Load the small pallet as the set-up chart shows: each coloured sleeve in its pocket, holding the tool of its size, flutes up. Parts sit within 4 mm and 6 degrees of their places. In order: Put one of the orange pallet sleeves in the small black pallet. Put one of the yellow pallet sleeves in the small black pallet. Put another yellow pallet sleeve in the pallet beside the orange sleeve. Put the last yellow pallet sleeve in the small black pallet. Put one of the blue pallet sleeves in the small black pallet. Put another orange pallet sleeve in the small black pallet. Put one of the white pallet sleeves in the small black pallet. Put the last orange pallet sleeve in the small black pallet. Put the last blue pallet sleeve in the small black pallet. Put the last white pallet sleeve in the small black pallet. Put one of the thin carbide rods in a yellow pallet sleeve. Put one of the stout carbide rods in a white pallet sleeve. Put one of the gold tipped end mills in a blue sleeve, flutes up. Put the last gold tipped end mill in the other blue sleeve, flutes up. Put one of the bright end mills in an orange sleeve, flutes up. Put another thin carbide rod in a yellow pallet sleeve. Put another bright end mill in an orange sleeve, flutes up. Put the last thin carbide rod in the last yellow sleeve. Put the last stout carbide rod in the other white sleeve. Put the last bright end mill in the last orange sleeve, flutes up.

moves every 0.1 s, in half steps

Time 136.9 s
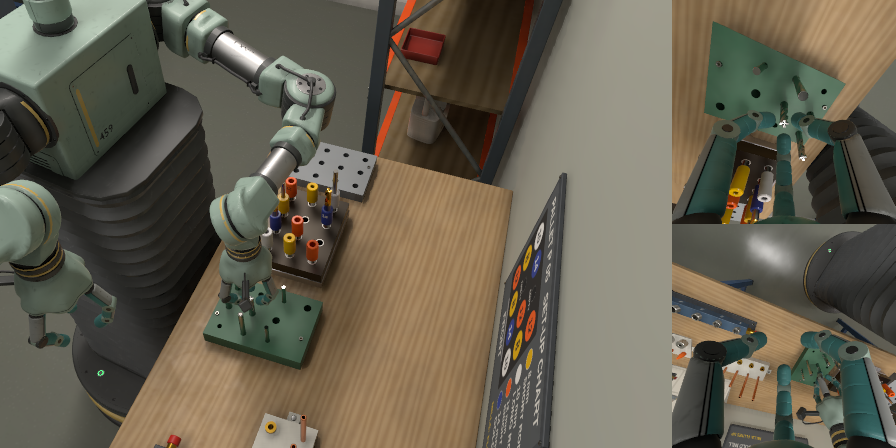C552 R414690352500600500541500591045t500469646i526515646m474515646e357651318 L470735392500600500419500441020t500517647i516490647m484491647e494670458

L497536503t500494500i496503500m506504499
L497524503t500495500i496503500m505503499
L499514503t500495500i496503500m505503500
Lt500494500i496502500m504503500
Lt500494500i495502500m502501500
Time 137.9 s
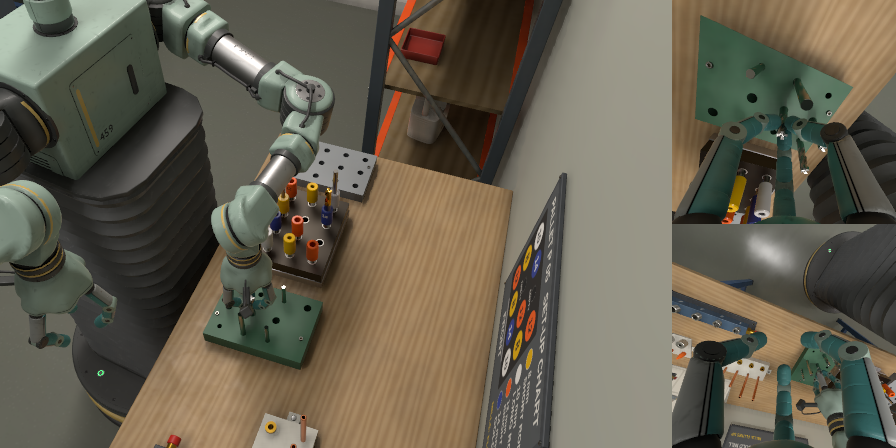C552 R414690352500600500541500591045t500469646i526515646m474515646e357651318 L470739393500600500419500441006t500510646i511494646m490495646e493674459

L501436504m513506492
L513412518e519446516
L531398535e527440532
L551398560
L568404579
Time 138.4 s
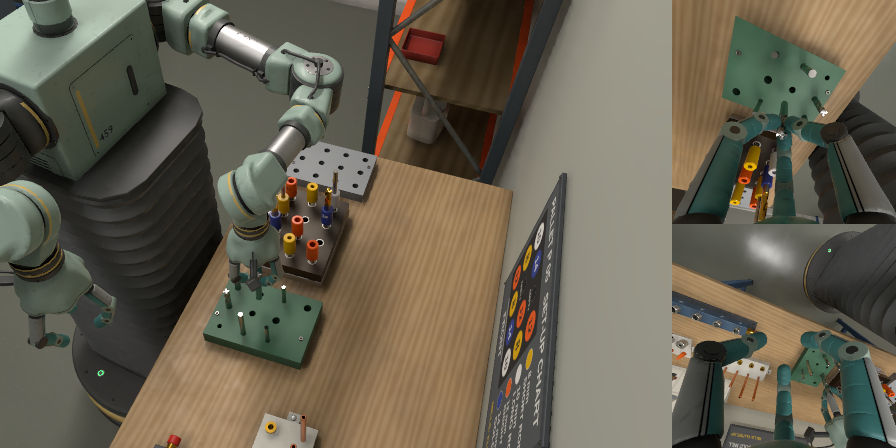C552 R414689352500600500541500591045t500469646i526515646m474515646e357651318 L475722398500600500419500441006t500510646i512494646m491495646e498664463

L580416592
L586426596i486506492
L588434597
L586446596
L575472585
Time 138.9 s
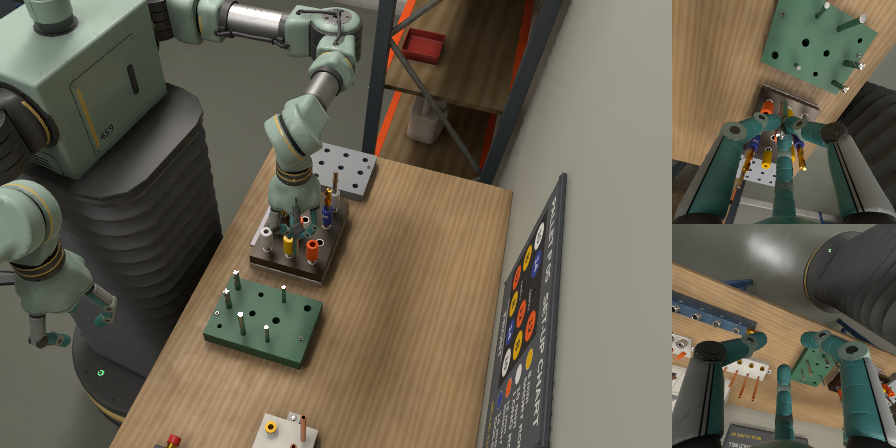C552 R414690353500600500541500591045t500469646i526515646m474515646e357651318 L491710414500600500419500441006t500510646i511494646m490495646e506653483

L559498570
L539518547e510516548
L521526526e505526526
hold
L500510504
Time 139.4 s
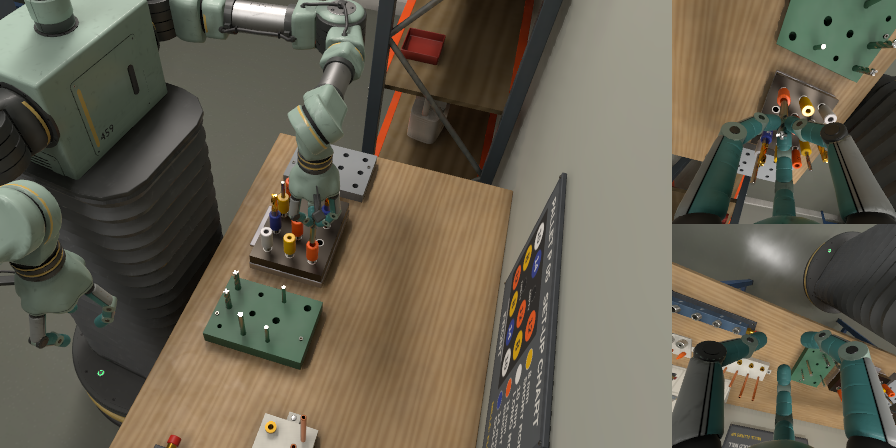C552 R414690352500600500541500591045t500469646i526515646m474515646e357651318 L499712423500600500419500441006t500510646i511494646m490495646e508654493

hold
hold
L499498503t500492496m514506492
hold
hold
L501502504
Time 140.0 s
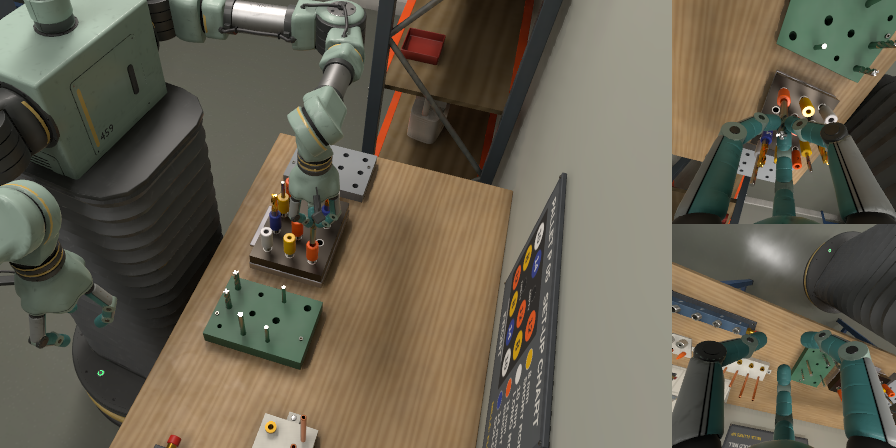C552 R414690352500600500541500591045t500469646i526515646m474515646e357651318 L499713423500600500419500441006t500510646i511494646m490495646e508655493

L501504504
L501506504
L499506503
L499508503
L499512503
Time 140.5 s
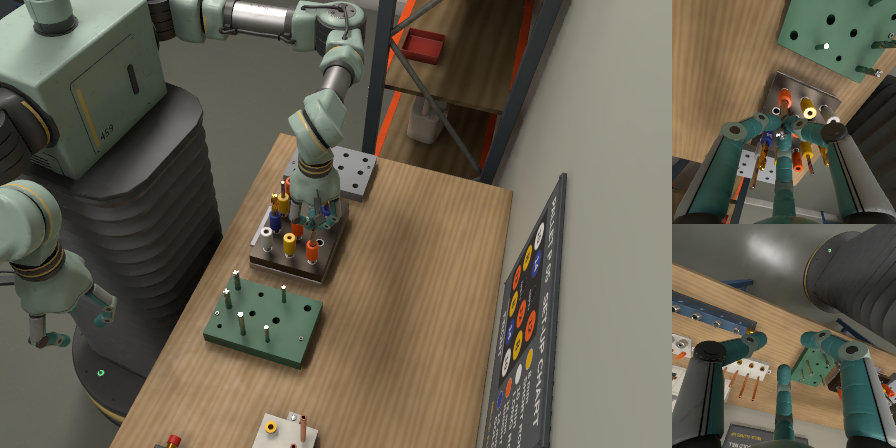C552 R414690352500600500541500591045t500469646i526515646m474515646e357651318 L499714423500600500419500441006t500510646i511494646m490495646e508656493

L497512503
L496512501
L496512501
L496512501
L496512501
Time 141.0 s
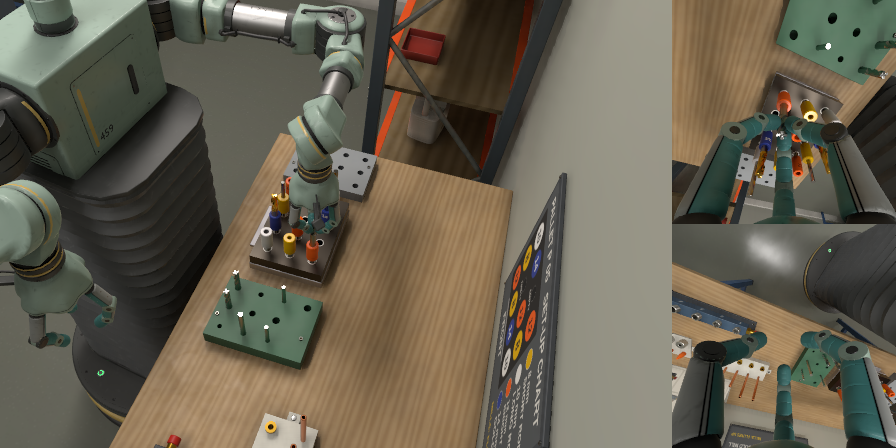C552 R414690352500600500541500591045t500469646i526515646m474515646e357651318 L499718423500600500419500441006t500510646i511494646m490495646e508658493

L496512501
L496512501i486506492m515505492
L497512503
L499512503
L499512503
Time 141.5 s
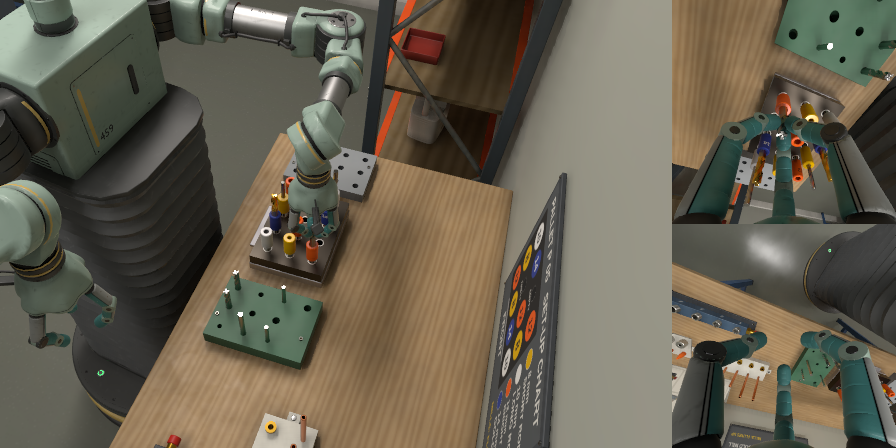C552 R414690352500600500541500591045t500469646i526515646m474515646e357651318 L499721423500600500419500441006t500510646i511494646m491494646e508660492

L499512503
L499512503
L499512503
L499510503
hold
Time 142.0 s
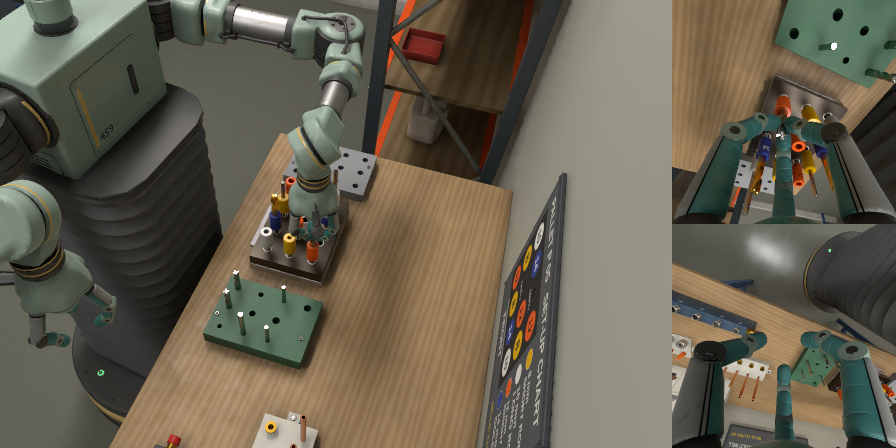C552 R414690352500600500541500591045t500469646i526515646m474515646e357651318 L499723423500600500419500441006t500510646i511494646m491494646e508661492

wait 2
L499500503t500496498i492503496m507503496
L499494503t500501500i499500500m501500500
L497474503500498500500t500502500i501499500m499499500
L496454500500494500500t500503500i502499500m498499500
L488448485498482501500t500503500i503498500m497498500
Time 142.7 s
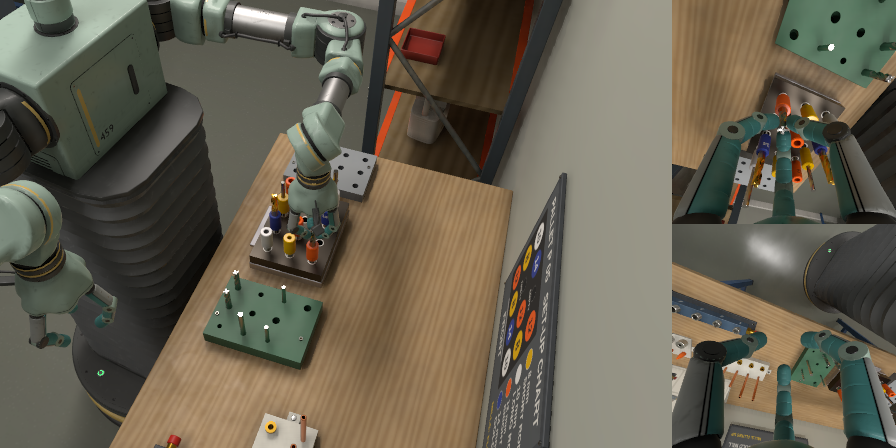C552 R414690352500600500541500591045t500469646i526515646m474515646e357651318 L499720422500600500420500440011t500513646i513493646m489493646e508660492

L476460466498470501500t500507500i506497500m494496500
L463490441500462500500t500507500i504497500m494497500
L451518420500458500500
L446544409500456500500e469552401
L444560410500456500500
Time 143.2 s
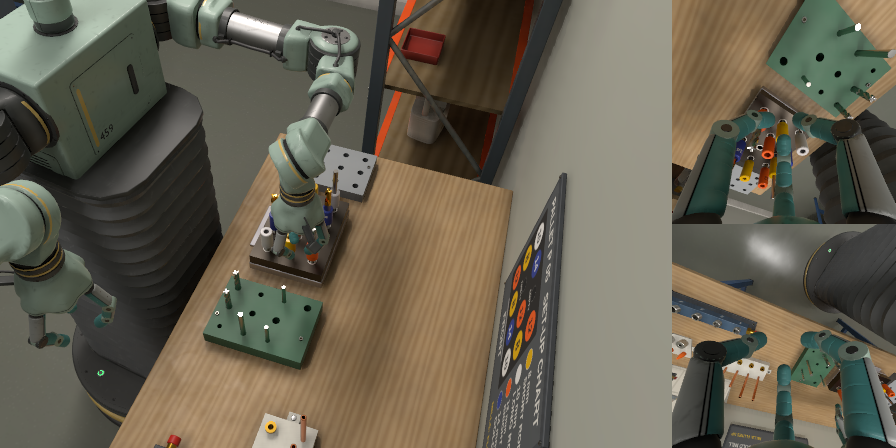C552 R414690352500600500541500591045t500469646i526515646m474515646e357651318 L491721409500600500438500421024t500520646i517490646m483490646e505661480

L455566425499456498500
L465566447499456498500
L478556470497454499500
L489542487498458501500
L495524498498468501500
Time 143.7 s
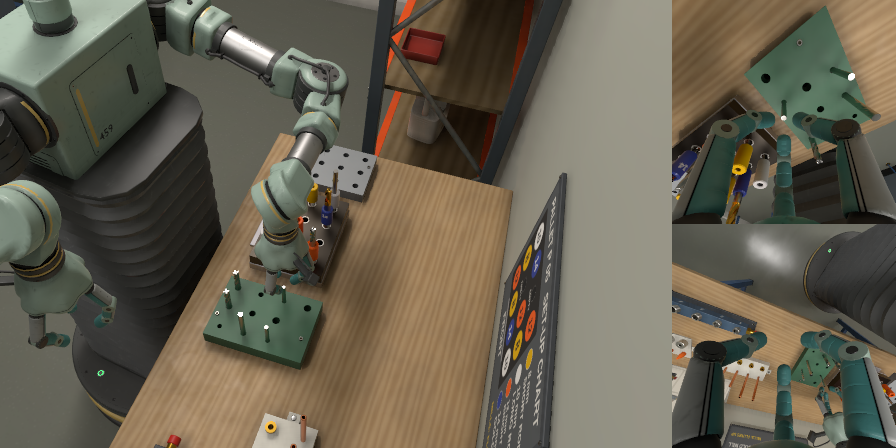C552 R414690352500600500541500591045t500469646i526515646m474515646e357651318 L485732400500600500462500407024t500520646i517490646m482490646e500672469

L498510501
hold
hold
hold
hold
L500514504t500496500i496502500m504502500
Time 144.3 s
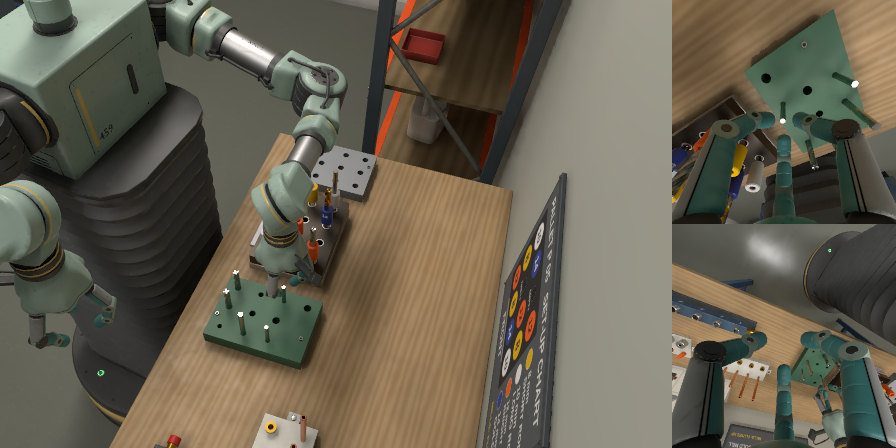C552 R414690352500600500541500591045t500469646i526515646m474515646e357651318 L485733400500600500469500405024t500520646i517490646m482490646e499674469

L501528504
L501536504i496502500m504502500
L501532502t500496501i496503500m504503500
L499522503i496503500m504503500
L499514503t500496500i496503500m504503500
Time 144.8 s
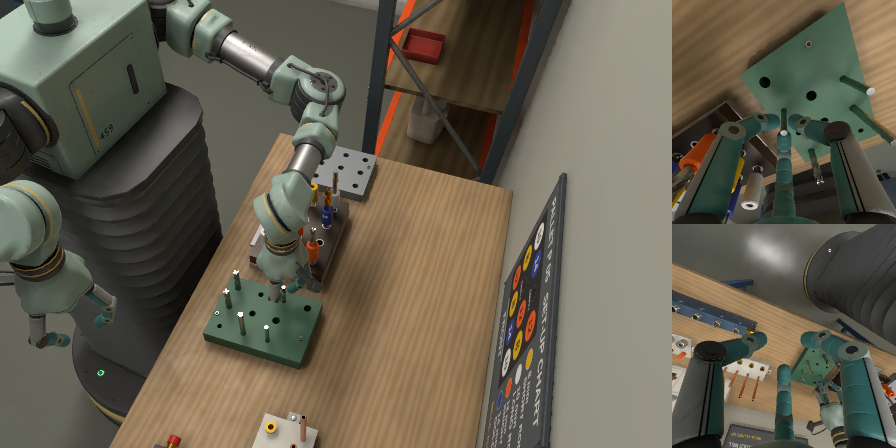C552 R414690352500600500541500591045t500469646i526515646m474515646e357651318 L486739400500600500469500405011t500514647i512493647m488493647e498677469

Lt500495500i496503500m504502500
Lt500495500i496502500m505502500
Lt500495500i496502500m505502500
Lt500498499i497502498m503502498
L497494503t500495496i491505494m508505494
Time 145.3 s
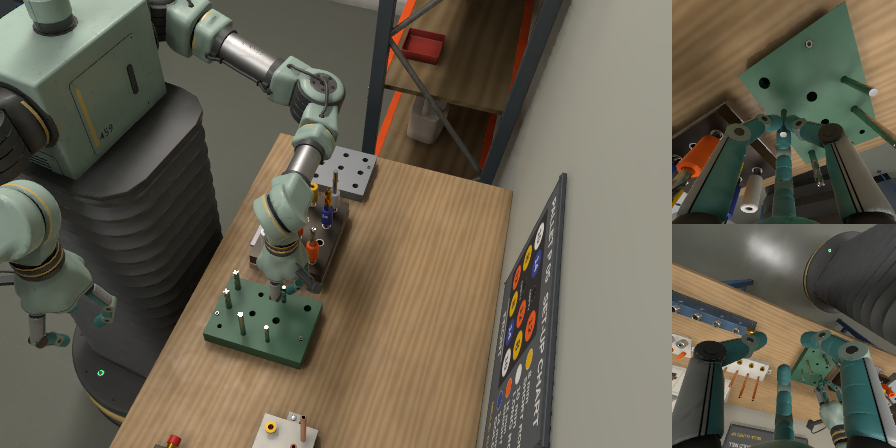C552 R414690352500600500541500591045t500469646i526515646m474515646e357651318 L486740400500600500469500405005t500510647i509495647m491495647e498678469

L499488503t500491494i487508491m513508491
L499464503t500490494i486508491m514508491
L500436506i487507492m513507492
L502406523500498500500e517446511
L506390545500496500500e525438531
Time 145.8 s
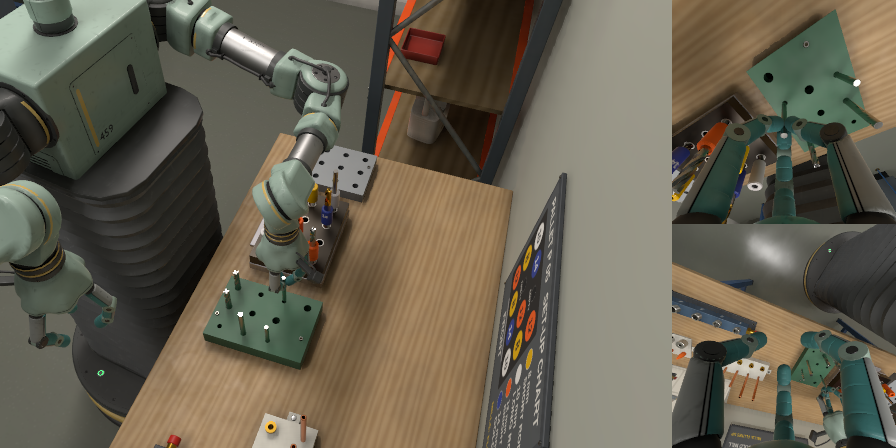C552 R414690352500600500541500591045t500469646i526515646m474515646e357651318 L486731401500600500470500405003t500510646i508495646m492495646e500673470

L511390573500494500500e533438558
L518400598500494500500e536444585
L521418618500494500500
L524430630500494500500
L525442634500494500500
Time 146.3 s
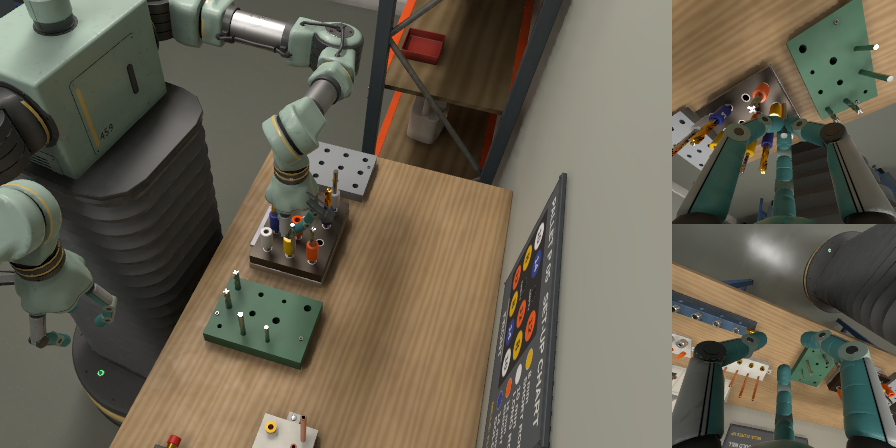C552 R414689353500600500541500591045t500469646i526515646m474515646e357651318 L490713421500600499474499404003t500509646i508495646m492495646e507662487

L525450638502494499500
L525456640503494501500
L524464643503494501500
L524476643501492502500e493488640
L525490638e485500641
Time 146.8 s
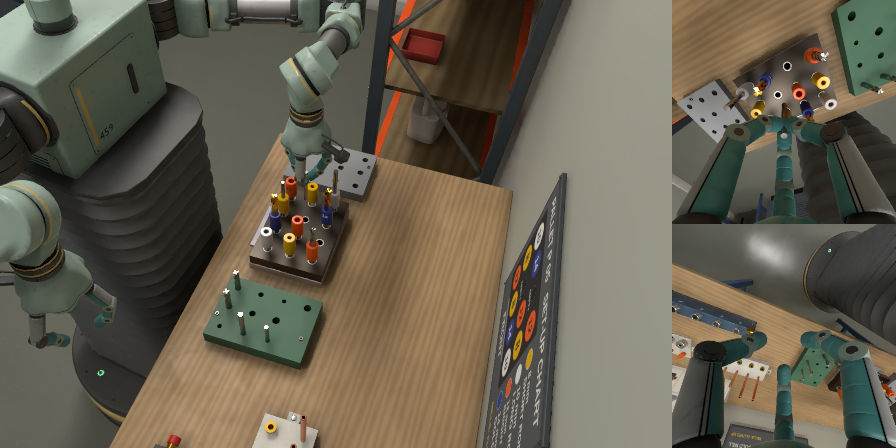C552 R414690352500600500541500591045t500469646i526515646m474515646e357651318 L495706445500600500477500403003t500509646i508495646m491496646e509657514

L521514618500494500500e480514617
L516534592502494499500e481526591
L509542557502494499500
L503540531502494499500
L500526511
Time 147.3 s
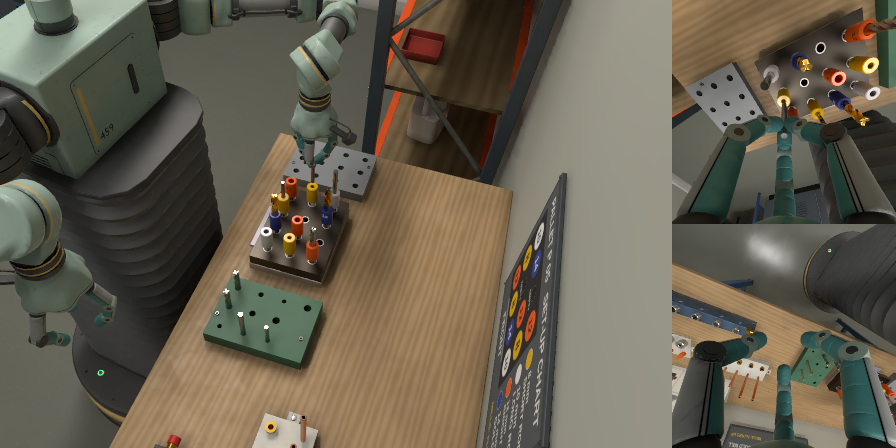C552 R414690353500600500541500591045t500469646i526515646m474515646e357651318 L498712462500600500481500402003t500509646i508495646m491496646e506661531

L500512504500496500500
Li489508492
hold
hold
hold
L497500503
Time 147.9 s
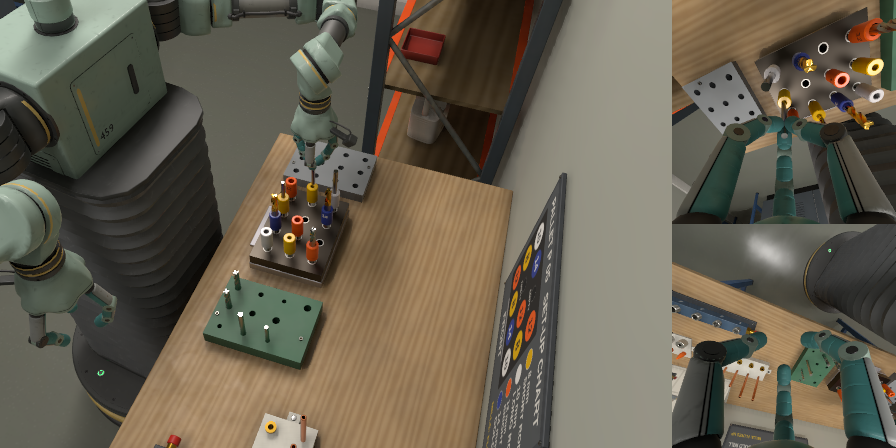C552 R414689353500600500541500591045t500469646i526515646m474515646e357651318 L498714463500600500483500401002t500509646i508495646m491496646e505662532

L497504503
L497506503
L497508503
L496508501
L496510501
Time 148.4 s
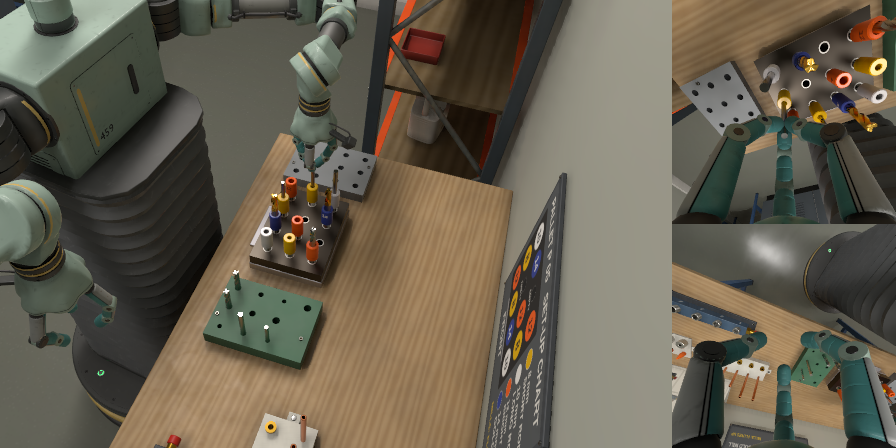C552 R414690353500600500541500591045t500469646i526515646m474515646e357651318 L498715463500600500483500401002t500509646i508495646m491496646e505663532

L498512501
L499514503i489508493m514506491
L501514502
L501514502
L500512500
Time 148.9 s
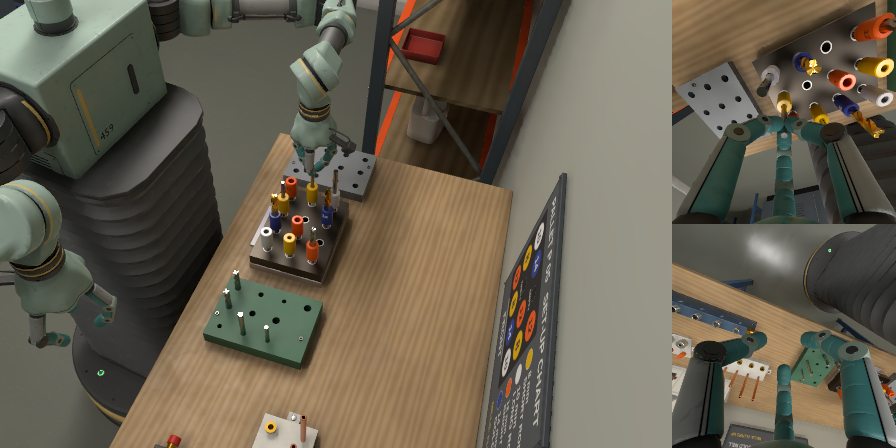C552 R414690353500600500541500591045t500469646i526515646m474515646e357651318 L498719463500600500483500401002t500509646i508496646m492496646e505665532

L498512501
L498512501
L499512503
L499512503
L499512503
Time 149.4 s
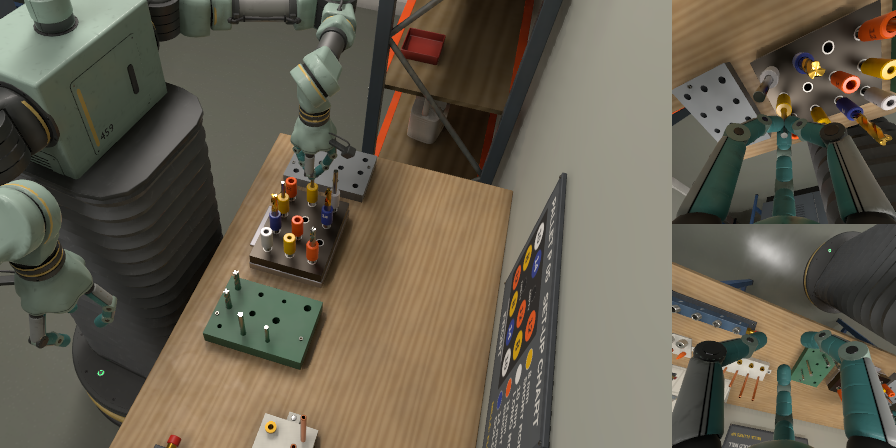C552 R414690353500600500541500591045t500469646i526515646m474515646e357651318 L498721462500600500483500401002t500509646i508496646m492496646e505667532

L499514503
L499514503
L499512503
L499512503
hold
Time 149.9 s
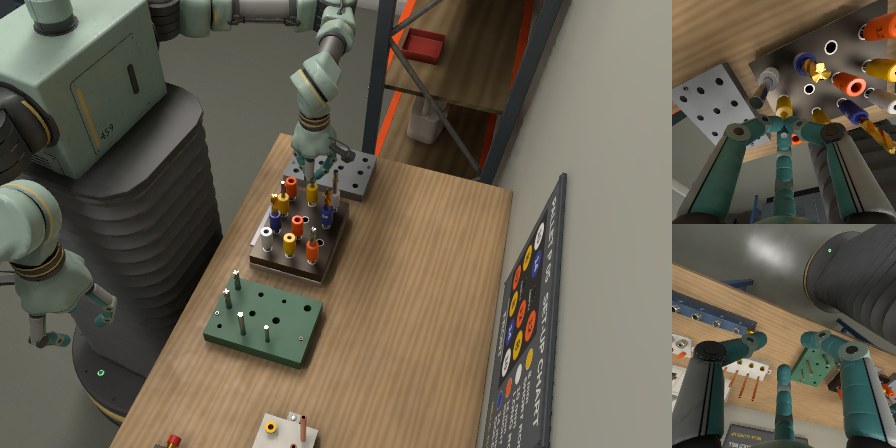C552 R414690353500600500541500591045t500469646i526515646m474515646e357651318 L498724463500600500483500401002t500509646i508496646m492496646e505668532

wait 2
L499498503t500493497i491506495m510505495
L499492503t500498499i497502498m503502498
L496470501t500501500i501500500m499500500
L495444498t500502500i502499500m498499500
L483426479500502500500t500503500i503499500m498498500
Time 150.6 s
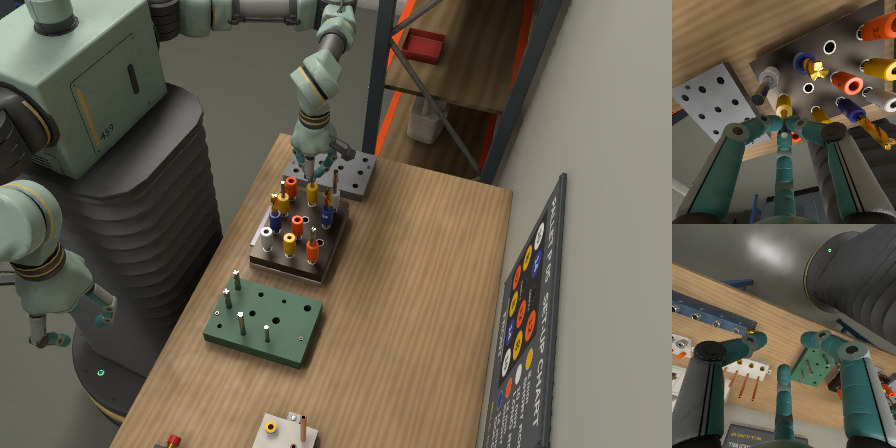C552 R414690353500600500541500591045t500469646i526515646m474515646e357651318 L498723463500600500483500401005t500511646i509495646m490495646e505667532

L470424456t500504500i504498500m497498500
L452444424500504500500t500510500i509495500m492495500
L439466401m492495500
L431488385500504500500i506496500
L427502380
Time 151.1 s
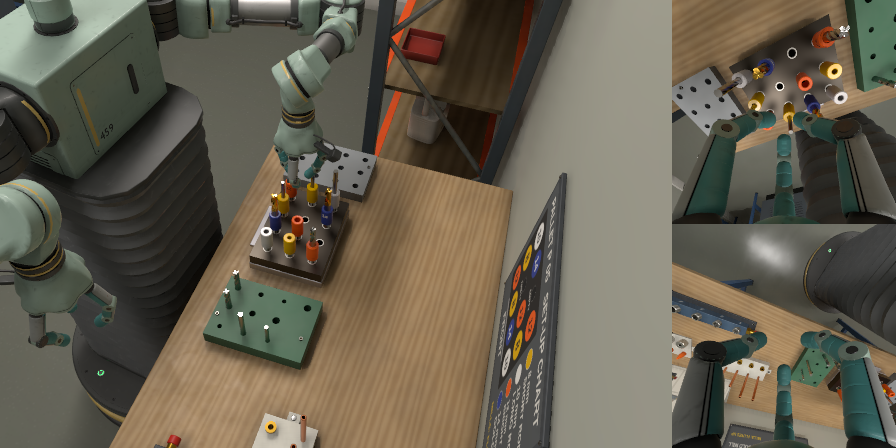C552 R414689353500600500541500591045t500469646i526515646m474515646e357651318 L491712451500600500481500402024t500521646i517491646m483490646e509661515

L425512381e497522351
L423516382498502501500t500501500e488526355
Re502498499 L423520382498504501500e478526357
L425520381e468524358
L425524381e458526360
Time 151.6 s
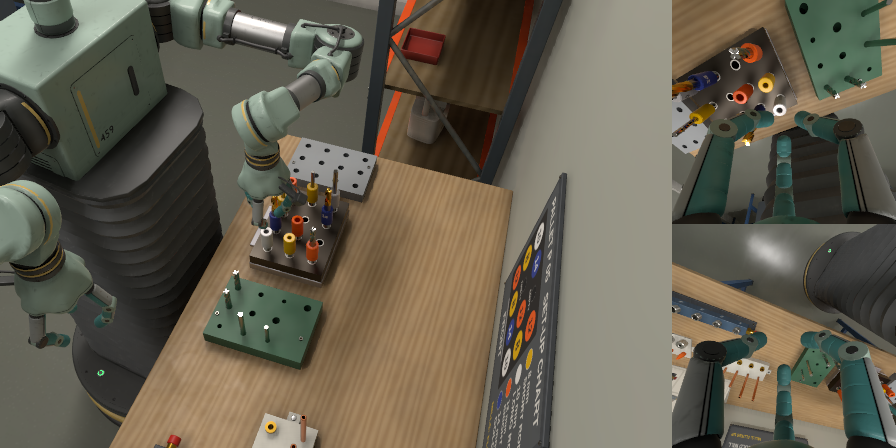C552 R414689352500600500541500591045t500469646i526515646m474515646e357651318 L475715424500600500479500402028t500523646i519489646m481489646e506665486

L427528382499502498500
L429538386
L432548393497504499500
L443560411
L456566433498504501500
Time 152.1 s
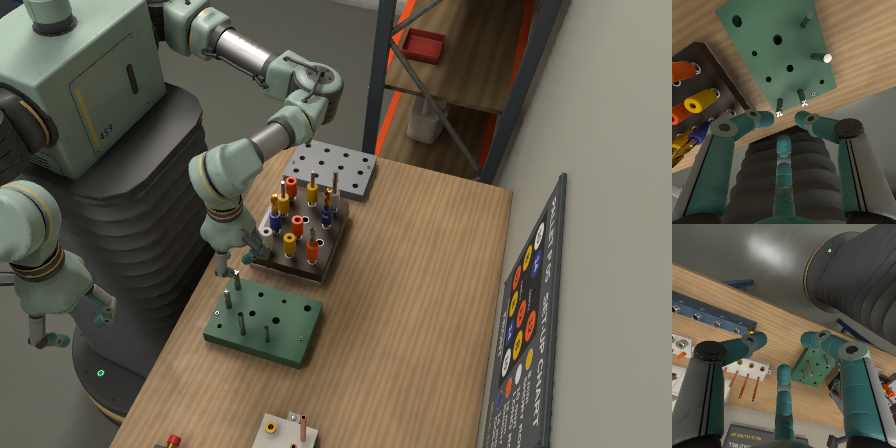C552 R414690352500600500541500591045t500469646i526515646m474515646e357650318 L461723401500600501478501403028t500523646i519489646m481489646e496670462

L474560461
L487546482
L493526494498502501500
L498512501
hold
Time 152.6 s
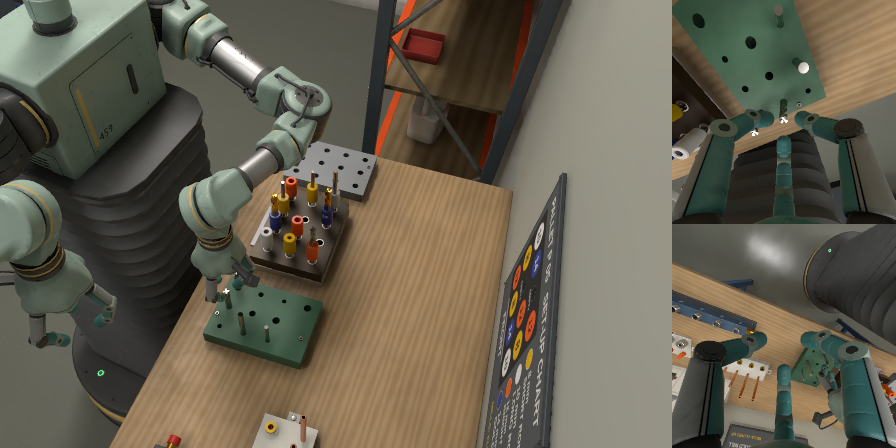C552 R414690352500600500541500591045t500469646i526515646m474515646e357650318 L458732396500600500476500403028t500523646i519489646m481489646e492676457

hold
L499498503
hold
L499506503t500496500i497502500m504502500
L500522504e493524498
L500534504t500496500i497502500
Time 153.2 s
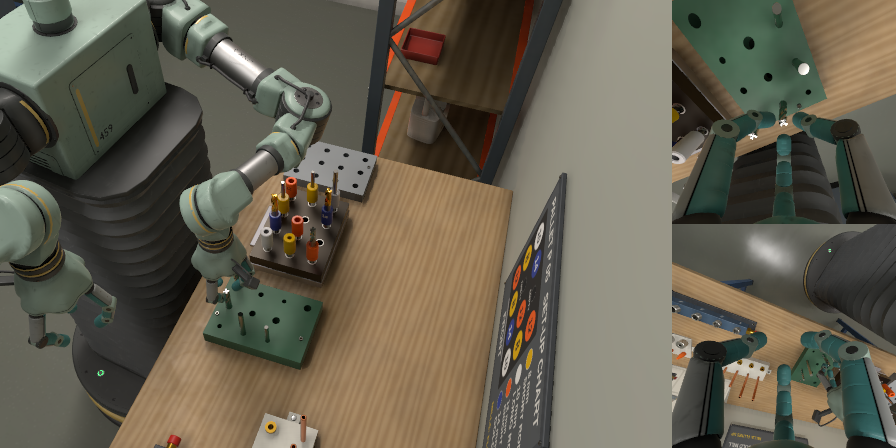C552 R414690352500600500541500591045t500469646i526515646m474515646e357650318 L458734396500600500476500403022t500519646i517491646m484491646e492677458

L500536504t500496500i496502500m504502500
L499528503t500496500m504502500
L499518503t500496500i496502500m504502500
Lt500496500i496502500m504502500
Lt500496500i496502500m504502500
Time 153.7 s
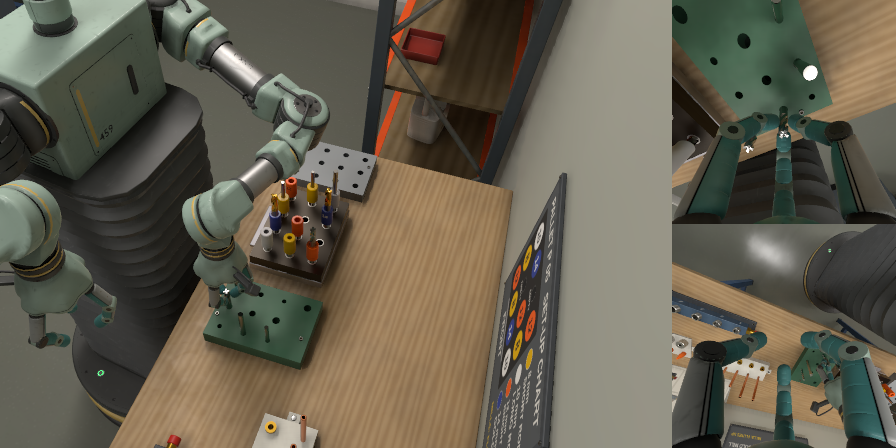C552 R414690352500600500541500591045t500469646i526515646m474515646e357651318 L458739396500600500476500403012t500514646i513493646m488493646e491682458

Lt500496500i496502500m504503500
Lt500498500i501500500m500501500
L499496503t500497498i495503497m505503497
L499492503t500493496i490506494m510506494
L499476503t500490494i486508491m514508491
L499450503i487507492
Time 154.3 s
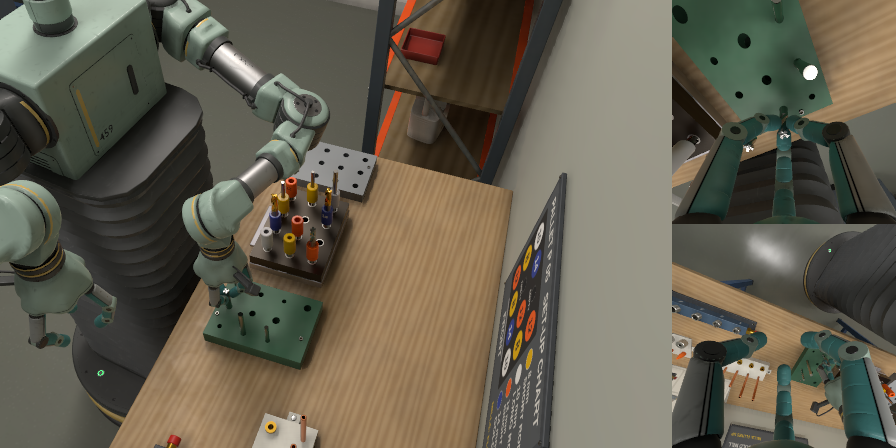C552 R414690352500600500541500591045t500469646i526515646m474515646e357651318 L458739396500600500476500403007t500512646i510494646m490494646e491681458

L503418507499502498500
L511388517499506498500i488507493
L525376538500508500500
L542380559500510500500e543420550
L556398581500510500500e547436574
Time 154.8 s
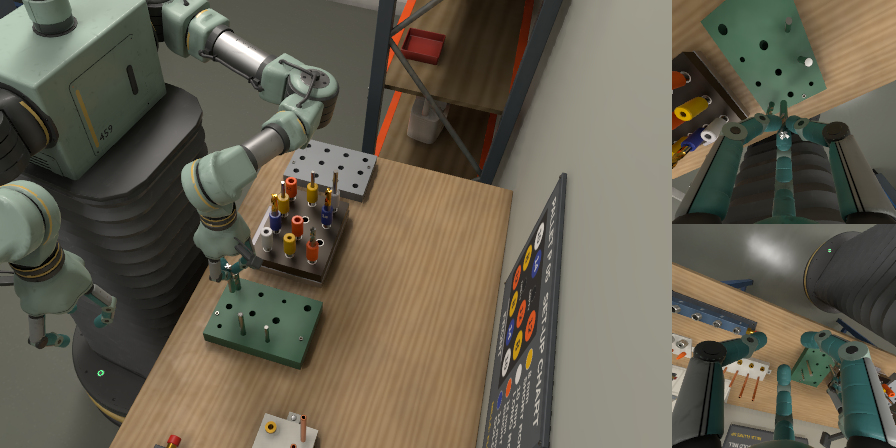C552 R414690352500600500541500591045t500469646i526515646m474515646e357651318 L461720400500600500473500404006t500511646i510494646m491495646e496667461

L570418600500512500500
L580438611500512500500
L585456617500510500500
L586470619503510501500
L587480621503510501500
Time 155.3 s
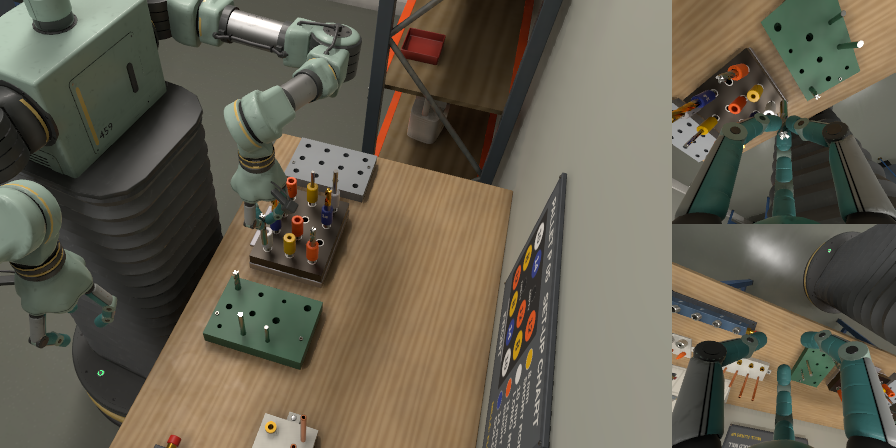C552 R414690353500600500541500591045t500469646i526515646m474515646e357650318 L477708420500600499466499406006t500511646i510494646m491495646e506659484

L581496613502512499500
L571514597500512500500e513504613
L551528573500510500500e505518581
L529534542500510500500e502528551
L512528521500508500500
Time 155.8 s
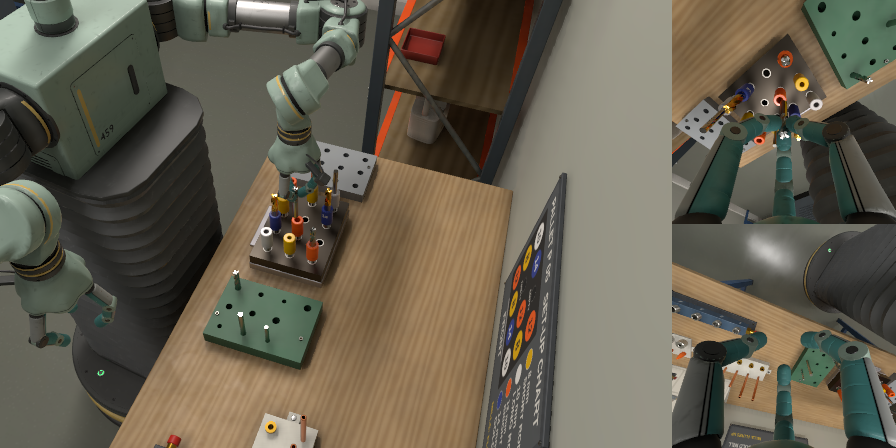C552 R414690353500600500541500591045t500469646i526515646m474515646e357651318 L490710438500600500459499409006t500511646i510494646m491495646e509659505

hold
L500506504502504499500
hold
hold
hold
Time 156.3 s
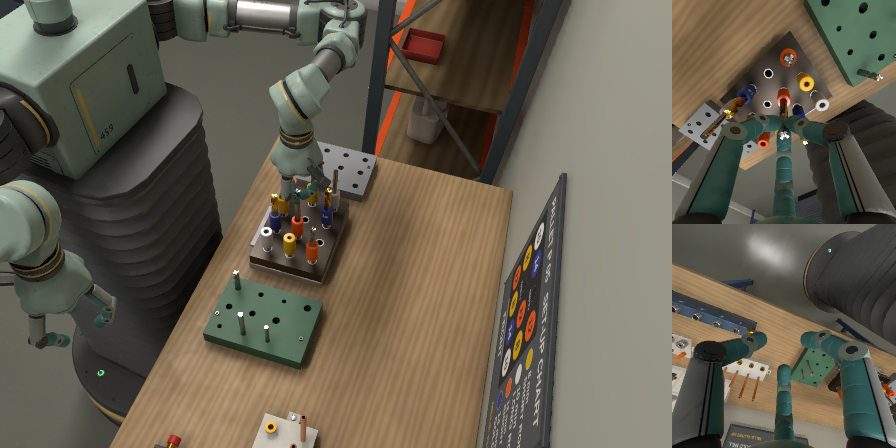C552 R414690352500600500541500591045t500469646i526515646m474515646e357651318 L490713439500600500456500410006t500511646i510494646m491495646e509660506

L499498503
L497500503
L498504505
L498506505
L498508505
L497508503
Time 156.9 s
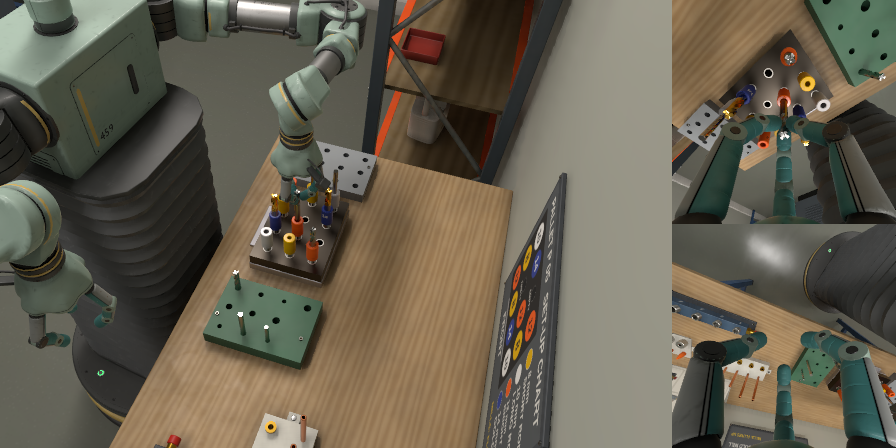C552 R414690352500600500541500591045t500469646i526515646m474515646e357651318 L490714439500600501456500410006t500511646i510494646m491495646e509661506

L499510503
L499512503
L499512503
L499512503
L499512503i489507493m513506492
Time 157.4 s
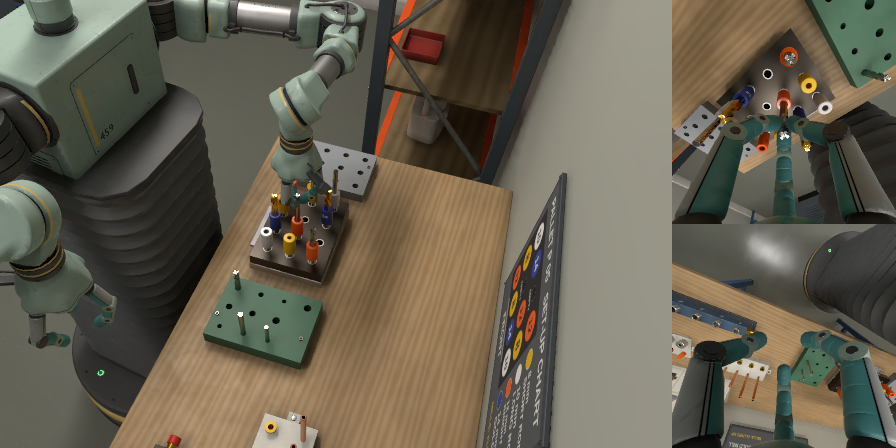C552 R414690352500600500541500591045t500469646i526515646m474515646e357651318 L490716439500600500456500410006t500511646i510494646m491495646e509663506

L499512503
L499512503
L499512503
L501512502
L501512502
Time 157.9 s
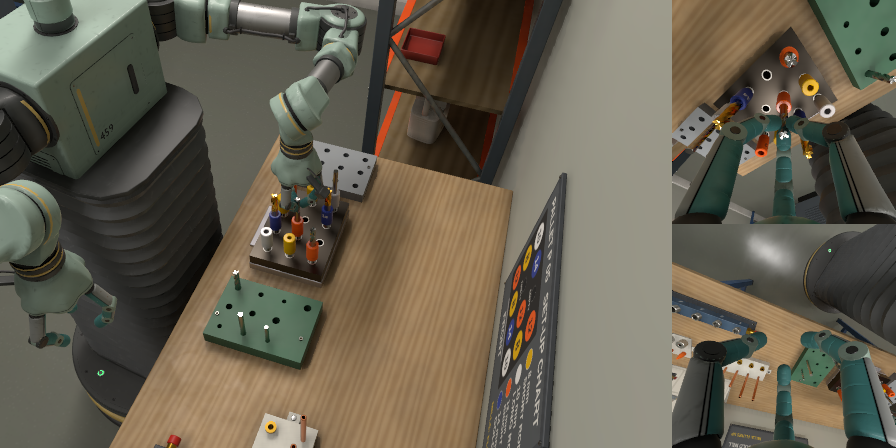C552 R414690352500600500541500591045t500469646i526515646m474515646e357651318 L490719439500600501456500410006t500511646i510494646m491494646e509665506

L499512503
L499512503
L497512503
L499512503
L499512503
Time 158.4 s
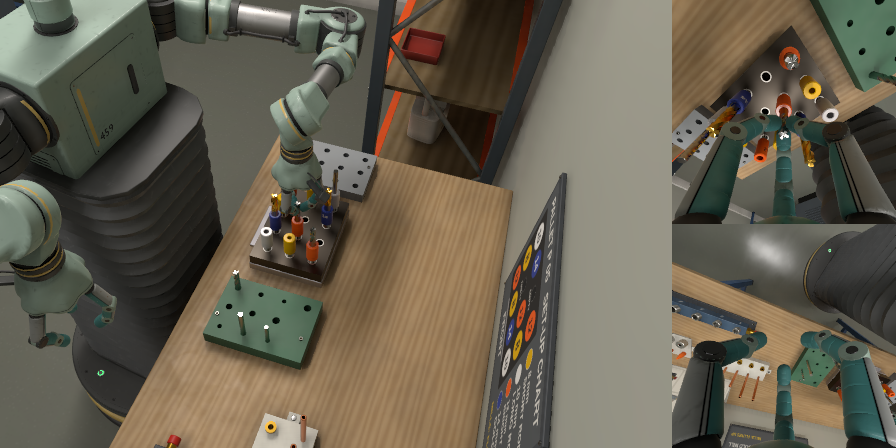C552 R414690352500600500541500591045t500469646i526515646m474515646e357651318 L490723439500600501456500410006t500511646i510494646m491494646e509667506

L499508503
hold
hold
L499500503t500494497i491505495m510505494
L499494503t500498499i497502498m503502498
L499472503t500501500i501500500m499500500
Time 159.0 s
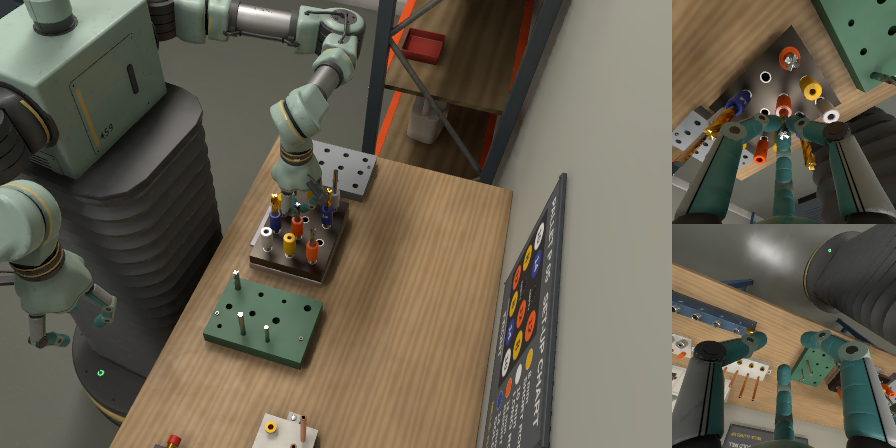C552 R414690352500600500541500591045t500469646i526515646m474515646e357651318 L490723439500600501456500410008t500512646i511494646m490494646e508667506

L499448496t500502500i502499500m498499500
L494436472t500503500i503499500m498498500
L486440441t500504500i503498500m497498500
L478466403t500506500i504497500m494497500
L473492378t500505501i504497501
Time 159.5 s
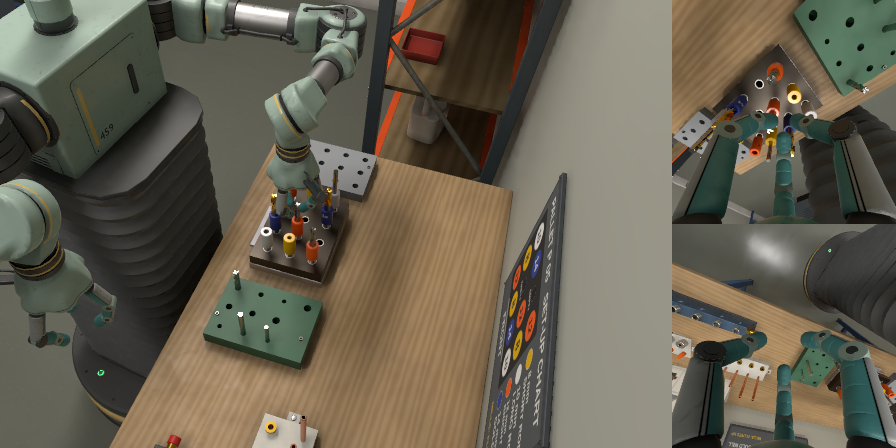C552 R414689353500600500541500591045t500469646i526515646m474515646e357651318 L489714429500600500456500410018t500518646i515491646m486491646e509660498

L471514361m496498501e472514359
L471526355t500502501e461526359
L471530355e452526358
L469532356497500499500m499500500
L469538358
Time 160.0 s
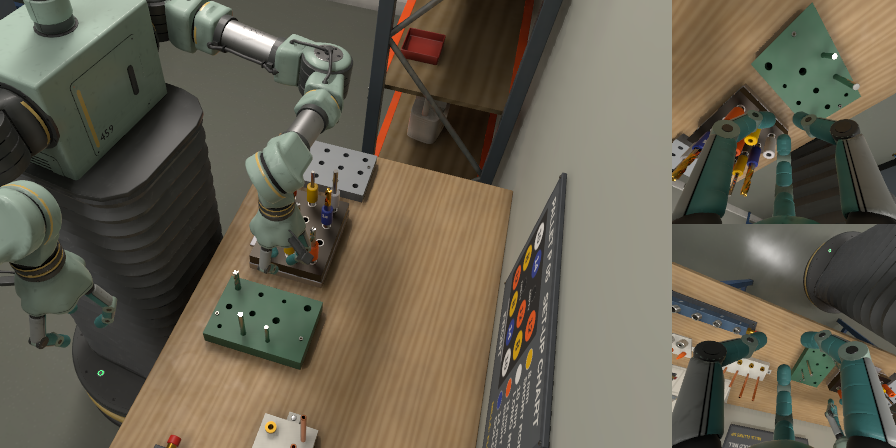C552 R414690352500600500541500591045t500469646i526515646m474515646e357651318 L484719403500600501456501410024t500520647i517490647m483490647e501663471

L471542361
L475552379
L480562403
L487560437
L492550469
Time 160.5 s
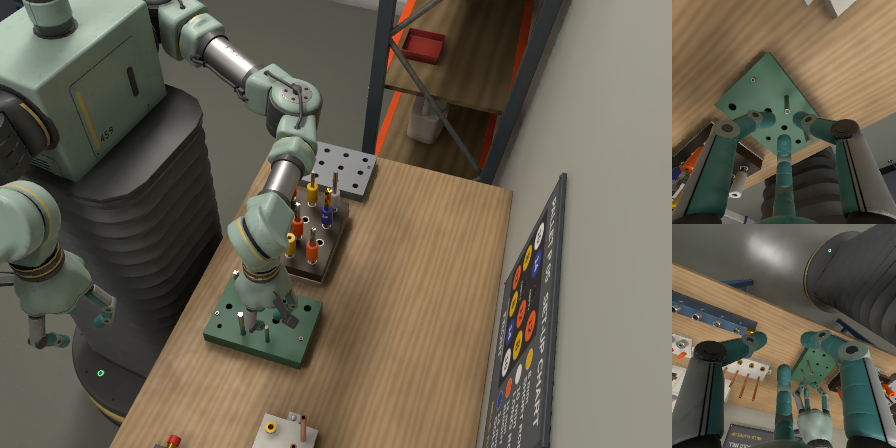C552 R414690352500600500541500591045t500469646i526515646m474515646e357651318 L479729380500600501456501410024t500520647i517490647m482490647e488668450

L496530491
hold
hold
hold
hold
L498514501t500495500i497502500m504502500
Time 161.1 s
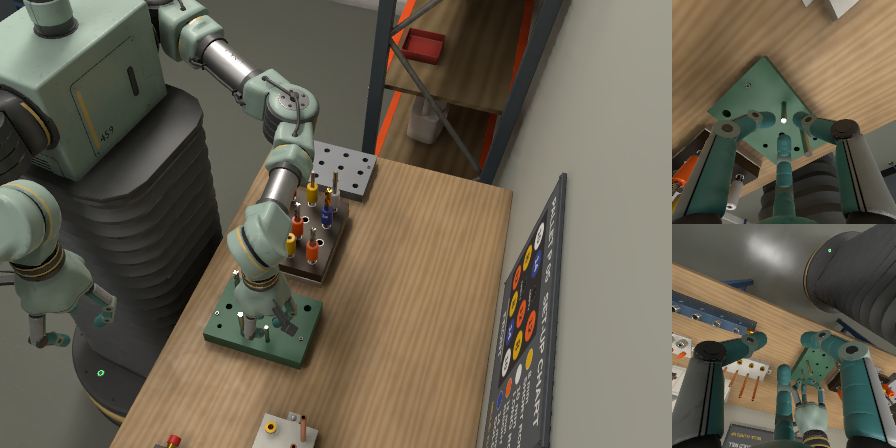C552 R414690352500600500541500591045t500469646i526515646m474515646e357651318 L479733378500600500456500410024t500520647i517490647m482490647e487671448

L500530500i496503500
L501538502t500494500m504502500
L501532502t500495500i495503500m505502500
L499522503t500495500i495502500m504502500
L499512503t500495500i495502500m504503500
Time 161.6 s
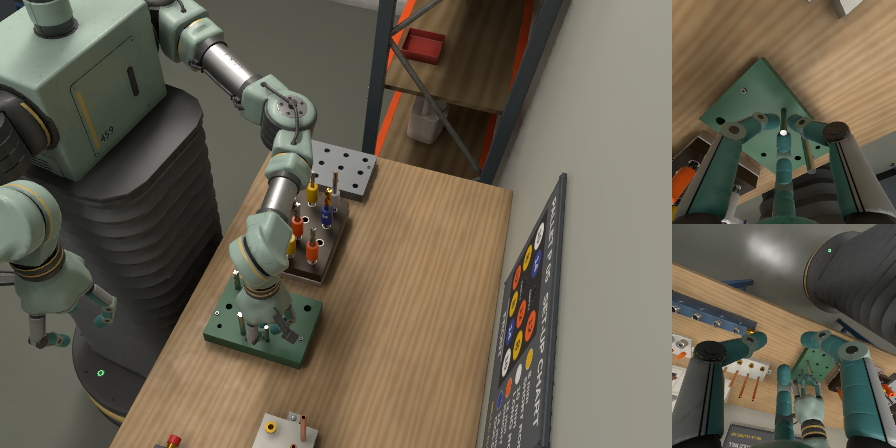C552 R414690352500600500541500591045t500469646i526515646m474515646e357651318 L479739378500600500456500410012t500513647i513493647m487492647e485675448

Lt500494500i495503500m505503500
L499500503t500494500i495503500
Lt500498499i497502499m503501499
Lt500495496i492505494m508505494
L497496503t500492494i487507491m513508491
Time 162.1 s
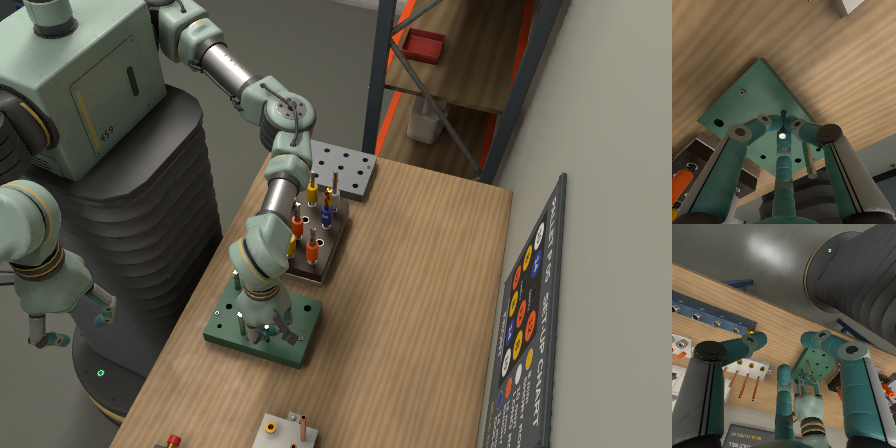C552 R414690352500600500541500591045t500469646i526515646m474515646e357651318 L479740378500600500456500410004t500509647i509495647m490494647e485675448

L497486503t500490494i486507490m515508490
L497462503m514507492
L500438506500498500500i487506492e504472500
L503416525500494500500e520456514
L507406547500490500500e536454538
